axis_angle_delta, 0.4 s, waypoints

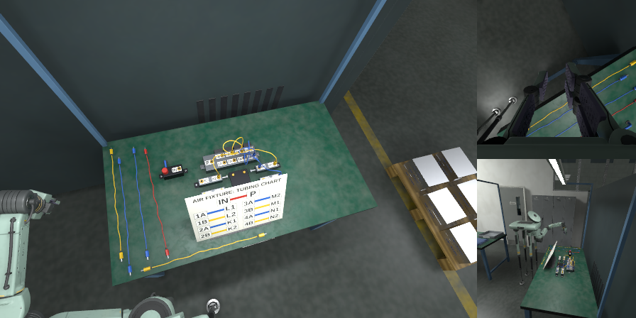R 697 318 232, 25 18 -95, 85 -51 13, 27. Base. Camera 294 -225 1189, 39 -19 -90, -28 -96 8

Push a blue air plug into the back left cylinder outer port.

position: -6.0 -7.1 -3.3; rotation: -0.54 0.26 -0.80 26.4
base: 0.0 0.0 0.0
